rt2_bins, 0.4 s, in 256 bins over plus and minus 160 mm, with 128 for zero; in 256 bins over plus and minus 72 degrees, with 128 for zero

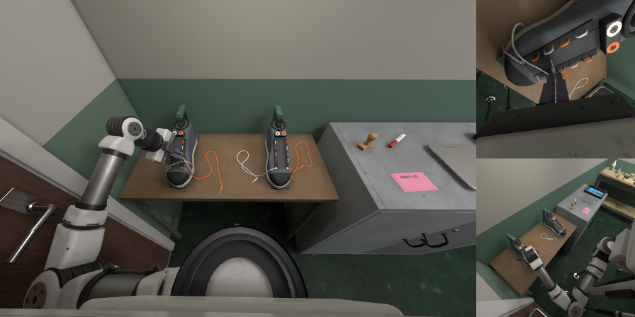R 649 238 126, 34 -30 -89, 88 -24 42, 5. Base. Camera 246 1 601, 63 1 -77, 1 -100 0

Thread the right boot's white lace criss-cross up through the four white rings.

0 129 130 127 127 127 129 255 128 128 128
